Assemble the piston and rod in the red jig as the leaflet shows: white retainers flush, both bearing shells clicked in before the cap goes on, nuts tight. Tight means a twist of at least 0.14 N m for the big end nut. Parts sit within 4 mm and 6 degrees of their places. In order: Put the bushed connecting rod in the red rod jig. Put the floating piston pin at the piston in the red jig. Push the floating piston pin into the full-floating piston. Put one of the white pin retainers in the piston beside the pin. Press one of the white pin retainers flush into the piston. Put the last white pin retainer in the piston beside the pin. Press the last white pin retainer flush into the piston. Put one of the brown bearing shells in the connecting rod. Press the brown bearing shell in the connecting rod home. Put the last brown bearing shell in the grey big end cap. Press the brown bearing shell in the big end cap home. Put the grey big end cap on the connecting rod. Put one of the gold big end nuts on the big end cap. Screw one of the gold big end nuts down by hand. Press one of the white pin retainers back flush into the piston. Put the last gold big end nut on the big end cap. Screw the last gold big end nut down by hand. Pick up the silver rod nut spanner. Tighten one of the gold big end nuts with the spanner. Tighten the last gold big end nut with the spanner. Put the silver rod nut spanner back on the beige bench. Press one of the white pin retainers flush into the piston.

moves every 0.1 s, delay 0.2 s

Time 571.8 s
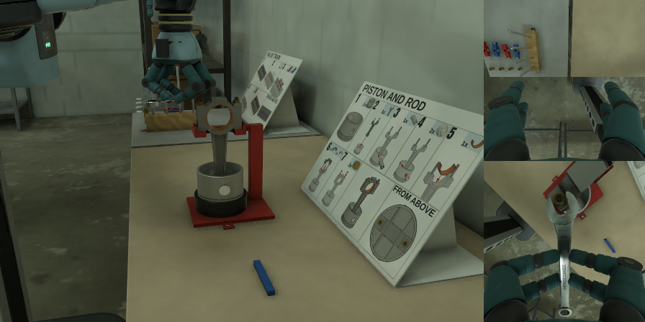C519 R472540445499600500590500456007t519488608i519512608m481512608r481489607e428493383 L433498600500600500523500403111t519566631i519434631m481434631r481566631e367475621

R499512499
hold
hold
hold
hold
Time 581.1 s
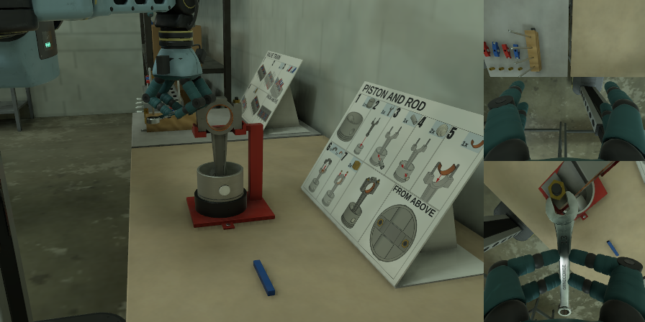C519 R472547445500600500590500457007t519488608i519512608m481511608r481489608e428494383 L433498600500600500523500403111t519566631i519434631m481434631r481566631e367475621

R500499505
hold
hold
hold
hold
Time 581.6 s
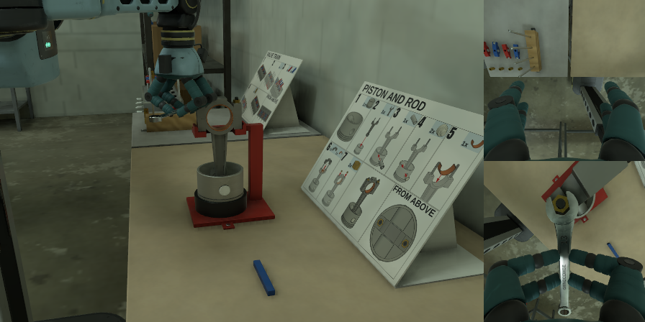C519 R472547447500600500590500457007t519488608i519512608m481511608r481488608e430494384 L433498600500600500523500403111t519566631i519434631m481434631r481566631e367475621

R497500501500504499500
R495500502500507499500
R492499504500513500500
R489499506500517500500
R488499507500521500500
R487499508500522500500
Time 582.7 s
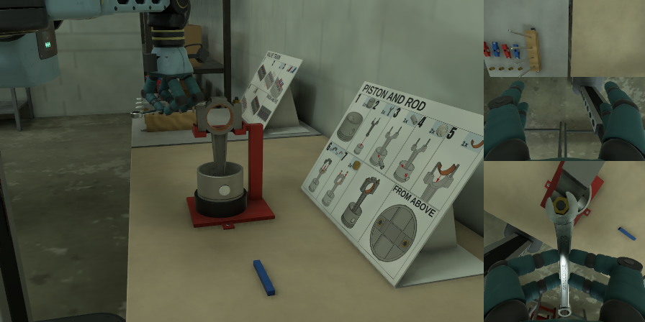C519 R467546451500600500570500429007t519488608i519512608m481511608r481489608e430494384 L433498600500600500523500403111t519566631i519434631m481434631r481566631e367475621

R491499511501522500500
R493499510501519500500
R494499508500515500500
R496499505500510500500
hold
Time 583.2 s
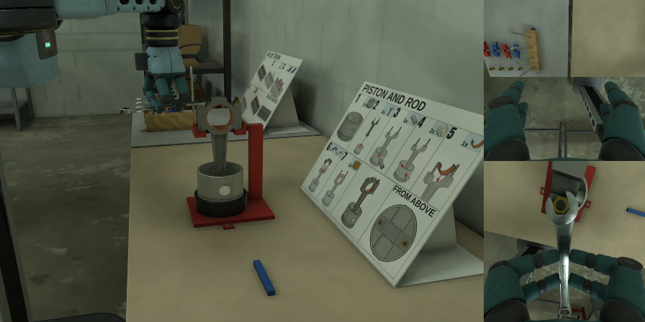C519 R464547456500600500544500410007t519488608i519512608m481511608r481489608e432494386 L433498600500600500523500403111t519566631i519434631m481434631r481566631e367475621

hold
hold
hold
R498499502500503500500
R497499504500507500500
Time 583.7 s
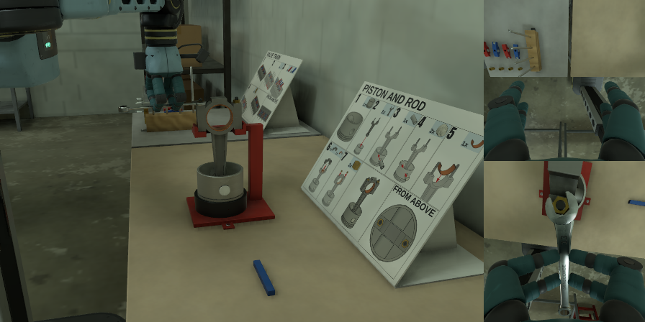C519 R463547457500600500538500408007t519488608i519512608m481511608r481489608e433493386 L433498600500600500523500403111t519566631i519434631m481434631r481566631e367475621

R496499507500513500500
R496499510500517500500e508494507
R496500512500520499500e509496507
R496499513500520499500e510497508
R497500511500518499500e509498508
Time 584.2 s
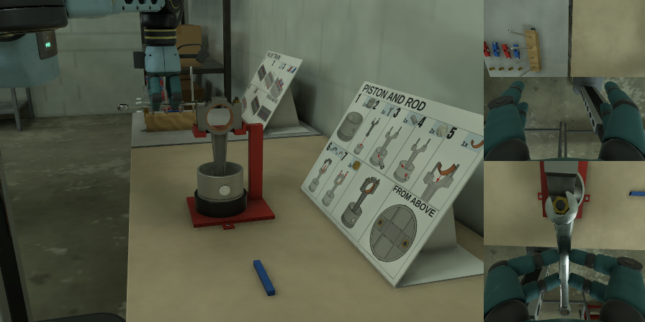C519 R462546459500600500526500403007t519488608i519512608m481511608r481489608e434493387 L433498600500600500523500403111t519566631i519434631m481434631r481566631e367475621

R498499509500515500500
hold
hold
hold
hold
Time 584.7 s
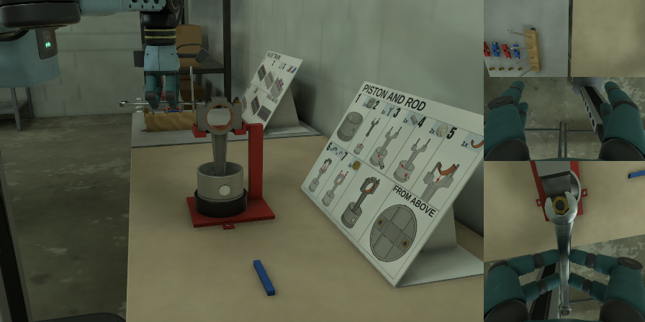C519 R461547463500600500505500400007t519488608i519512608m481511608r481489608e437492390 L433498600500600500523500403111t519566631i519434631m481434631r481566631e367475621

hold
R498500497500497500500
R497500495500494500500
R495499493500494500500
R491499493
R489499494
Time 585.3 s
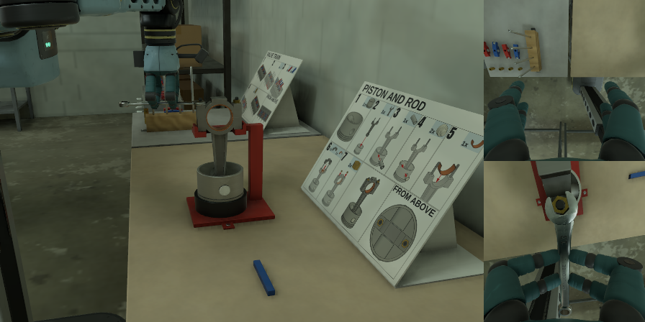C519 R461547462500600500508500400007t519488608i519512608m481511608r481489608e437492390 L433498600500600500523500403111t519566631i519434631m481434631r481566631e367475621

R489499493500497500500
R494500487500487500500
R500500480500475500500
R507500475500465500500
R512499472500460500500
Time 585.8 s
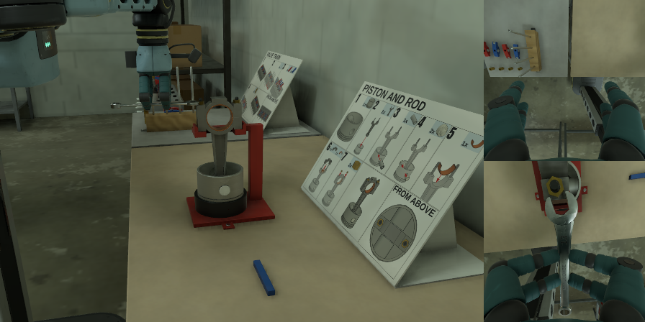C519 R459547458500600500521500402007t519488608i519512608m481511608r481489608e433493386 L433498600500600500523500403111t519566631i519434631m481434631r481566631e367475621

R517499472500457500500
R520499474500456500500
R522500476500456500500
R524500479500457500500i500484486r500516487
R522500482500463500500
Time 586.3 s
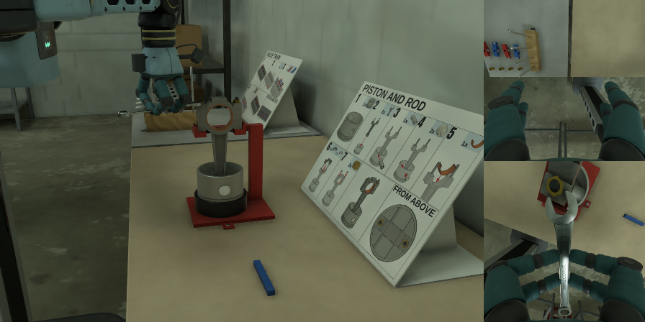C519 R465546448500600500570500428007t519488608i519512608m481511608r481489608e427494382 L433498600500600500523500403111t519566631i519434631m481434631r481566631e367475621

R518499487500470499500
R511499492499481499500
hold
hold
hold
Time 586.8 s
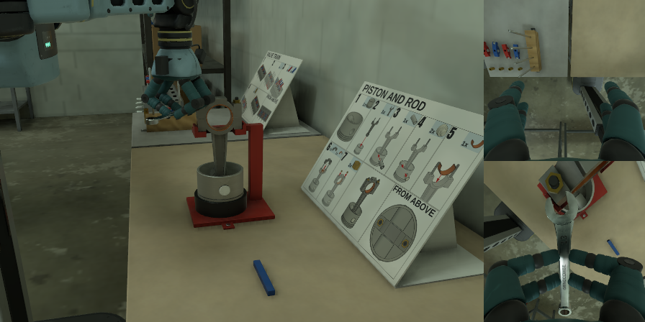C519 R472547444500600500591500458007t519488608i519512608m481511608r481489608e426495382 L433498600500600500523500403111t519566631i519434631m481434631r481566631e367475621

R499499500500499500500
hold
hold
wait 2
R500499500
R501500500501499499500
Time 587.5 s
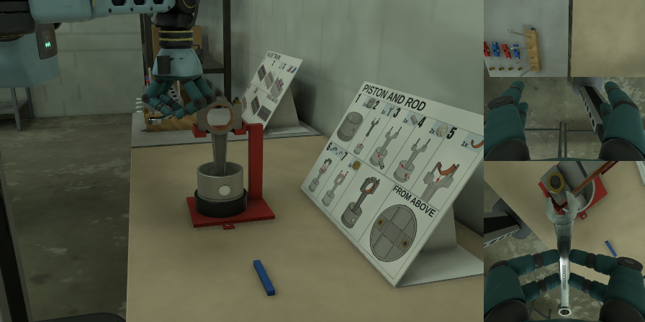C519 R472546443500600500592500460007t519488608i519512608m481511608r481489608e427495382 L433498600500600500523500403111t519566631i519434631m481434631r481566631e367475621

hold
R501500501501498500500
R501499503
R501499504500499500500
R500499505
R500499506e506496505
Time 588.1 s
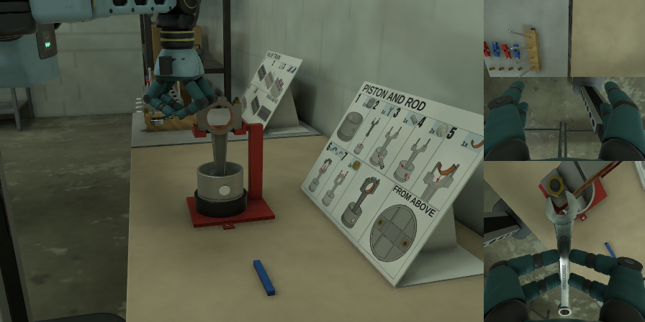C519 R473547444500600501592500462007t519488608i519512608m481511608r481489608e427495382 L433498600500600500523500403111t519566631i519434631m481434631r481566631e367475621

R500499508
R500499508
R500499506
R500499504
hold
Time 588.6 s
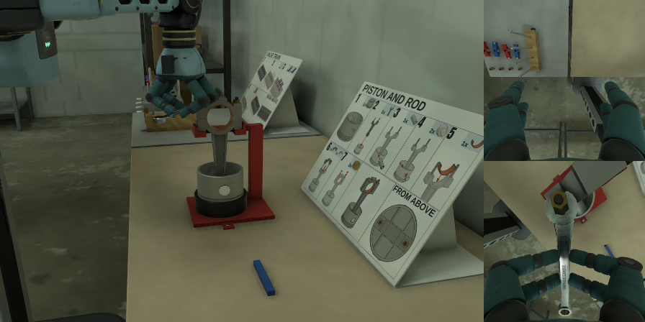C519 R473546447500600500592500462007t519488608i519512608m481511608r481489608e429494383 L433498600500600500523500403111t519566631i519434631m481434631r481566631e367475621

R499500501
hold
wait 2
R497499501500504500500
R495499502500508500500
R491499503500514500500
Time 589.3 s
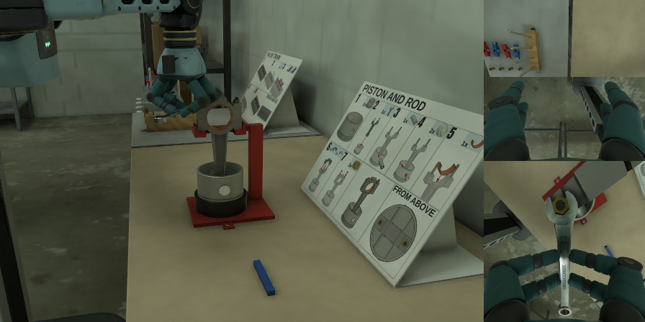C519 R473547448500600500593500462007t519488608i519512608m481511608r481489608e430494384 L433498600500600500523500403111t519566631i519434631m481434631r481566631e367475621

R489499505500518500500
R488499506500521500500
R487499507500523500500
R487500508500523500500
R487500509500523500500
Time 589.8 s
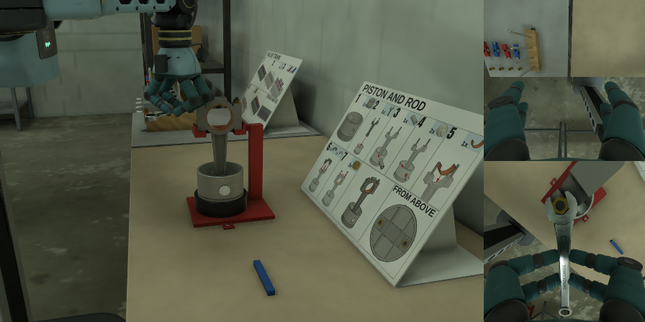C519 R470546449500600500583500444007t519488608i519512608m481511608r481489608e430494384 L433498600500600500523500403111t519566631i519434631m481434631r481566631e367475621

R489499508500520500500
R491499507500516500500
R494499505500511500500
hold
hold
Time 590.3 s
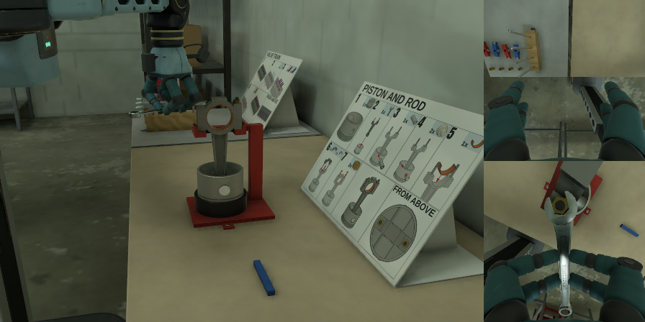C519 R466547452500600500565500424007t519488608i519512608m481512608r481489608e431494384 L433498600500600500523500403111t519566631i519434631m481434631r481566631e367475621

Ri500484487m500484485r500515486
hold
hold
R501499497500495500500
R503499495500490500500
R505499493500485500500
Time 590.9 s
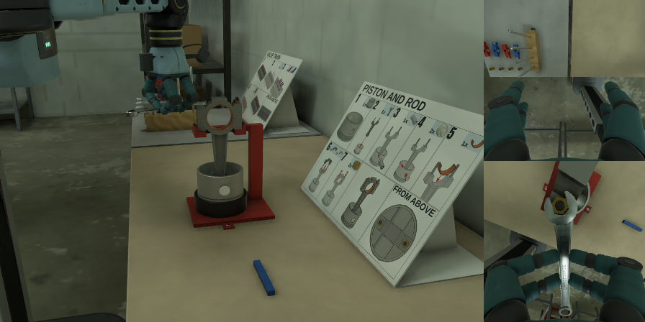C519 R466547453500600500563500422007t519488608i519512608m481512608r481489608e431494385 L433498600500600500523500403111t519566631i519434631m481434631r481566631e367475621

R506500492500484500500
R505500494500488499500
hold
hold
hold
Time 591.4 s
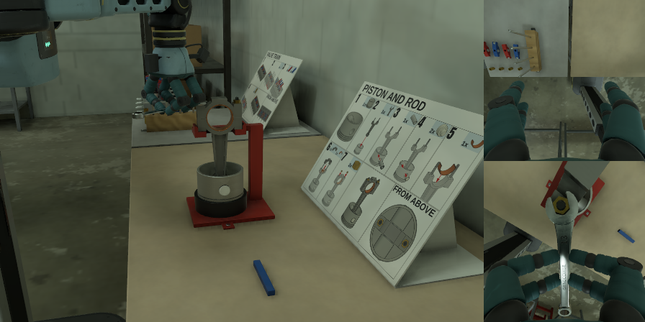C519 R468547450500600500575500434007t519488608i519512608m481511607r481489608e430494384 L433498600500600500523500403111t519566631i519434631m481434631r481566631e367475621

R500499500500499500500
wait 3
R498499501500502500500
R497497502500505500500
R496494502500505500500
R496489502500504500500
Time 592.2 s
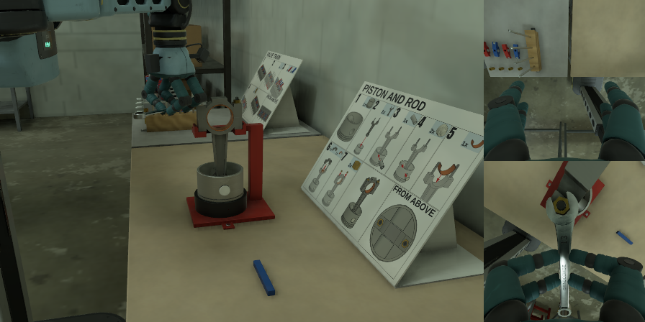C519 R468546450500600500576500434007t519488608i519512608m481511607r481489608e430494384 L433498600500600500523500403111t519566631i519434631m481434631r481566631e367475621

R494482503500504500500
R490476507500508500500e504491504
R479475520500517500500e510488508
R469481534500526500500
R469497548500528500500
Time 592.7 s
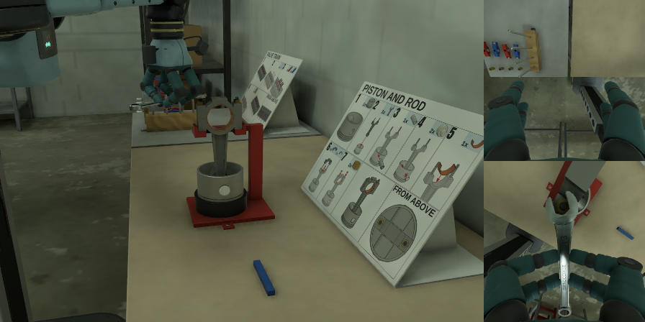C519 R466541452501600500570500429007t519488608i519512608m481511607r481489608e431492385 L433498600500600500523500403111t519566631i519434631m481434631r481566631e367475621

R476515557500525500500
R485531561500518501500
R492541562501513501500e545506552
R495546561501510500500e541509554
R497547561501509500500
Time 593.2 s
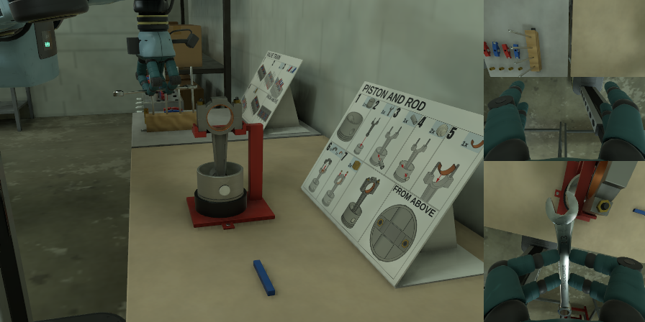C519 R457543471501600499545499411007t519488608i519512608m481511607r481489608e445490398 L432498600500600500523500403111t519566631i519434631m481434631r481566631e367475621

R497548561501508499500
R498548561502507499500
R498549561502507499500
R499548560502507499500
R499548560502507499500e508541560
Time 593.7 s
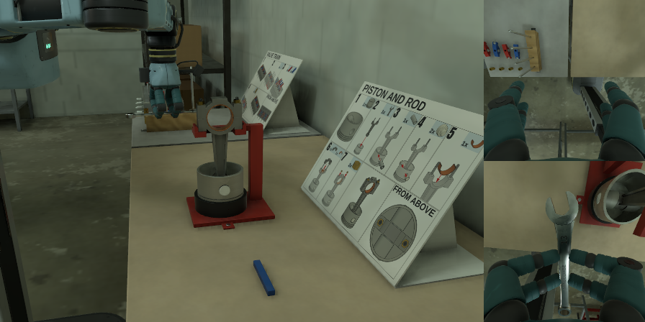C519 R457561494500600498534499406007t519488608i519512608m481511607r481489608e457497422 L433498600500600500523500403111t519566631i519434631m481434631r481566631e367476621

R499548560502507499500e498559558
R498549560501508499500e490564557
R497549559501508499500e484558557
R497549552501507499500
R498547542502505499500
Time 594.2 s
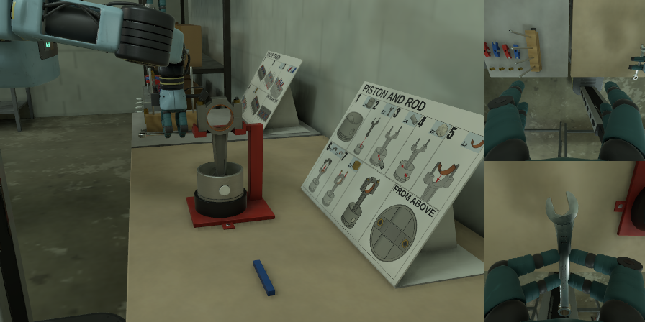C519 R457580518500600499525499403007t519488608i519512608m481511607r481489608e457516445 L433498600500600500523500403111t519566631i519434631m481434631r481566631e366475621

R498540527
R499531514502502498500
R499520505t500510493i500483486m500485487
hold
hold
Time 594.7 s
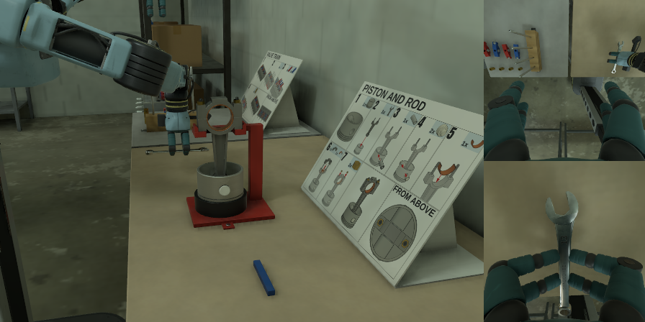C519 R456596531500600499519499402007t519488608i519512608m481511607r481489608e452525457 L432498600500600500523500403111t519566631i519434631m481434631r481566631e367475621

hold
hold
hold
R500503499
R499508499500500501500
R499514499
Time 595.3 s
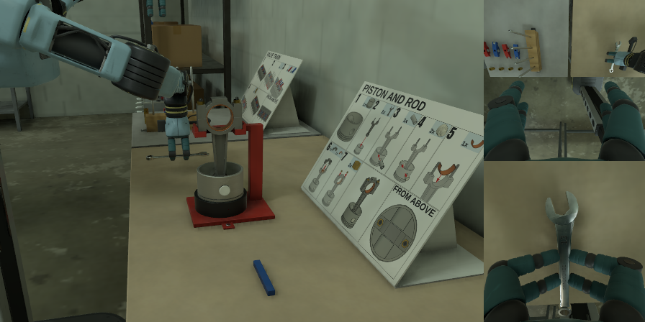C519 R456598532501600500518500402007t519488608i519512608m481511607r481489608e452525457 L432498600500600500523500403111t519566631i519434631m481434631r481566631e367475621

R499517498
R499515498
R499512499
R499508499
R499506499
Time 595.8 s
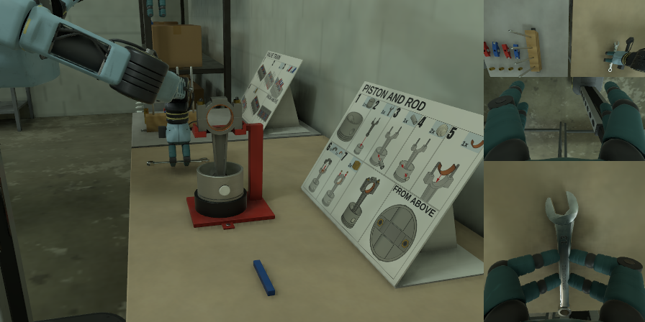C519 R456602531500600500518500402007t519488608i519512608m481511607r481489608e450528458 L432498600500600500523500403111t519566631i519434631m481434631r481566631e367475621

hold
hold
hold
hold
Rt500505497i500491493m500492494r500509494
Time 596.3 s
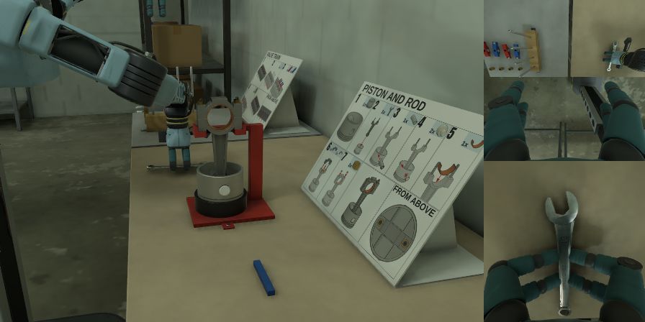C519 R456605531500600500518500402007t519488608i519512608m481511607r481489608e449529458 L432498600500600500523500403111t519566631i519434631m481434631r481566631e367475621

Rt500500501i500501500m500500501r500501500
Rt500498500i500502500m500502500r500498500
Rt500496500i500504500m500504500r500496500
Rt500490499i500509499m500509499r500490499
Rt500489500i500510500m500511500r500489500
Rt500493500i500507500m500508500r500492500
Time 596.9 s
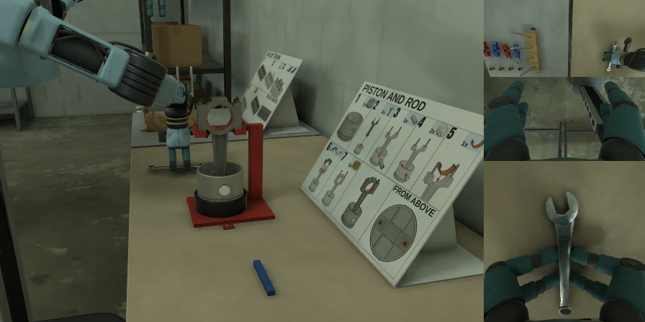C519 R456605531500600500518500402014t519485609i519515609m481515608r481486608e449529458 L432498600500600500523500403111t519566631i519434631m481434631r481566631e367475621

Rm500503501r500497501
hold
Rm500500501
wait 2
R499496499
R499493499
R500488499
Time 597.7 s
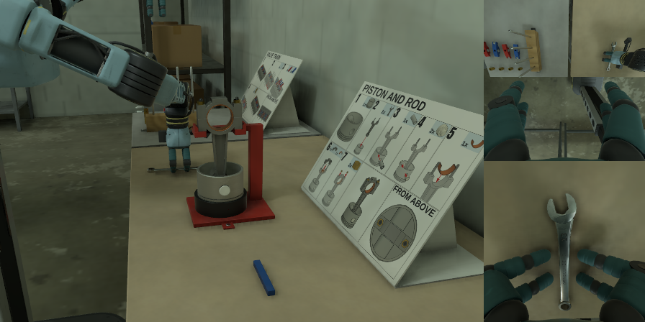C519 R456605531500600500518500402031t519476609i519523609m481523609r481477609e450529458 L432498600500600500523500403111t519566631i519434631m481434631r481566631e367475621

R500483499
R500472499e507487497
R499462499e509483495
R499450499
R499444499e508484494
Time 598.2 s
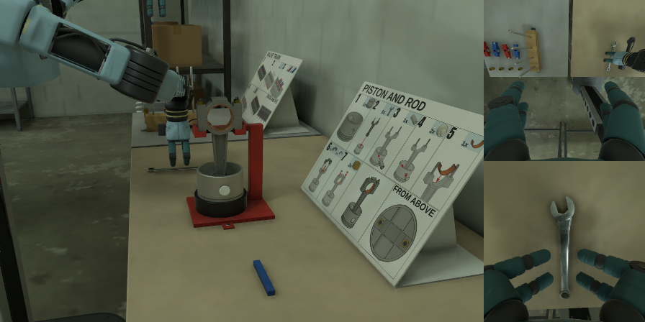C519 R456597532500600500518500402031t519476609i519523609m481523609r481477609e452525457 L433498600500600500523500403111t519566631i519434631m481434631r481566631e367475621

R499447499e505490496
R500456498e502496498
R500472498
hold
R499494499
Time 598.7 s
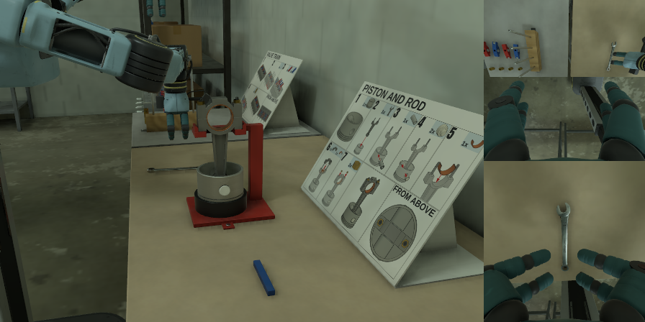C519 R456579531500600500518500402031t519476609i519523609m481523609r481477609e454521455 L432498600500600500523500403111t519566631i519434631m481434631r481566631e367475621

R499497499
hold
hold
Rt500500501i500500501
Rt500496507i500505507m500505507r500495507
Rt500483518i500518518m500518518r500481518
